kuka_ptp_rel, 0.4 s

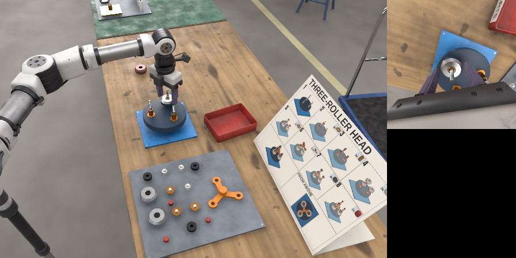R joints -86 92 88 69 89 92 149, 631 498 85, 0 0 -100, 75 -66 0, 61. Torso joints 629. Base. Camera 706 -386 842, 2 69 -72, 100 -2 1

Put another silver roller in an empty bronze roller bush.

PTP_REL {A1 -1.96, A2 4.74, A3 -3.59, A4 6.65, A5 -4.06, A6 4.47, A7 -5.33}
